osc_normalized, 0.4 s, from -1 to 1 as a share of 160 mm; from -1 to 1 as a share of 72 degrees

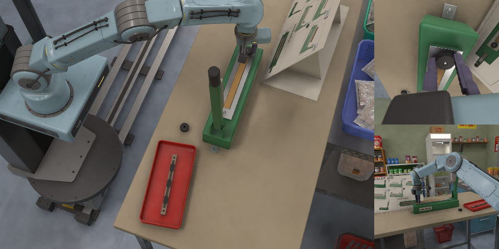R 648 302 88, 0 1 -100, 91 40 0, 27. Base. Camera 823 -599 1329, -18 42 -89, 94 34 -3

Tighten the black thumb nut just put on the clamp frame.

[0.004, 0.061, -0.005, 0.002, 0.006, -0.616, 0.43, 0.000, 0.000, 0.000]
